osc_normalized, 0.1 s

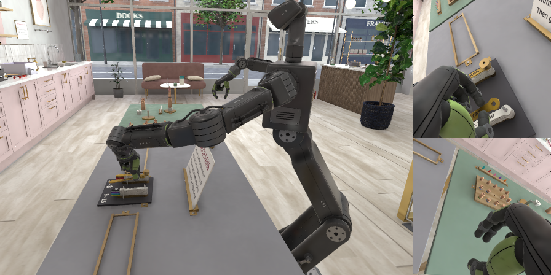R 437 -372 267, 1 0 -100, 98 20 1, 33, tips 15 23 124, 24 70 126, 6 71 125, -10 40 66, -22 39 60. L 492 398 82, -10 -6 -99, -53 85 0, 2, tips 18 -34 106, 19 -57 108, 7 -44 67, -10 -42 60, -21 -40 54. Base. Camera -78 1172 561, 34 -88 -32, -93 -37 2

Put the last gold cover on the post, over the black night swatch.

[0.000, 0.000, 0.000, 0.000, 0.000, 0.000, 0.32, 0.000, 0.000, 0.000, 0.000, 0.000, 0.000, 0.000, 0.000, 0.000, 0.000, 0.000, 0.000, 0.000, 0.000, 0.000, 0.000, 0.000, 0.000, 0.000, 0.000, 0.000, 1.00, 0.000, 0.000, 0.000, 0.000, 0.000, 0.000, 0.000, 0.000, 0.000, 0.000, 0.000, 0.000, 0.000, 0.000, 0.000, 0.000, 0.000, 0.000]
